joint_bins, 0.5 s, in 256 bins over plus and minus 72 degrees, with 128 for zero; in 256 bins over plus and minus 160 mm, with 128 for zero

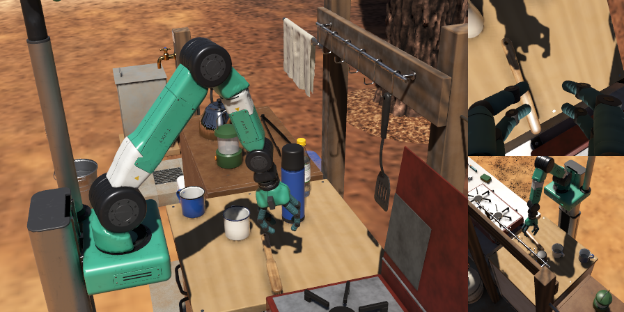R joints -11 34 127 31 3 2, 501 97 152, 26 8 -96, 90 -37 22, 45, tips 18 -31 146, 18 31 147, -18 31 147, -18 -31 146. Torso joints 977. Camera 89 -1239 1072, 18 88 -45, 97 -23 -5

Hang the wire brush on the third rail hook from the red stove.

126 146 118 147 148 91 93 128 128 128 128 128 128 128 128 128 128 128 128 128
